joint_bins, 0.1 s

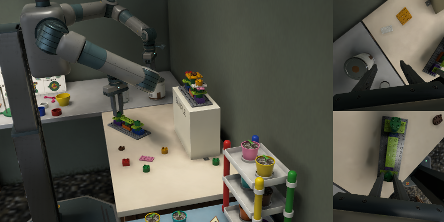R joints 60 6 -103 114 56 -89 -4, 342 73 74, 0 0 -100, -90 -44 0, 30. L joints 90 43 -112 105 -96 69 -146, 579 249 178, 0 0 -100, -48 -88 0, 80. Torso joints 862. Base. Camera 109 -1808 911, 24 88 -41, 96 -28 -5

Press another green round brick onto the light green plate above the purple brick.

127 128 128 127 127 129 127 0 128 128 128 128 128 128 128 159 128 128 128 128
